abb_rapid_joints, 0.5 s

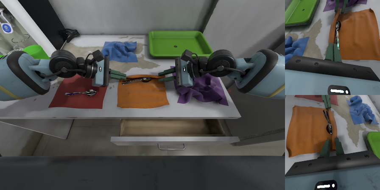R joints 114 52 -86 113 -84 35 -50, 545 -86 158, 26 77 -59, 91 1 41, 18. L joints 111 52 -82 113 -88 36 -48, 549 87 157, 28 -76 -59, -91 -1 -42, 2. Torso joints 239. Base. Head 0 57. Camera 234 0 496, 54 0 -84, 0 -100 0
T_ROB_R: MoveAbsJ [114.2,52.4,-85.9,112.9,-83.6,34.9,-50.3], vmax, fine, tool0;
T_ROB_R: g_MoveTo 17.7;
T_ROB_L: MoveAbsJ [111.3,52.3,-82.4,113.2,-88.0,36.2,-47.5], vmax, fine, tool0;
T_ROB_L: g_MoveTo 1.8;
Set_torso [238.7];
Set_base [0.0,0.0,0.0];
Set_head [-0.1,57.4];

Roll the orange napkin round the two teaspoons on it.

T_ROB_L: g_MoveTo 19.8;
Set_base [-0.2,0.2,0.0];
Set_head [-0.2,57.2];
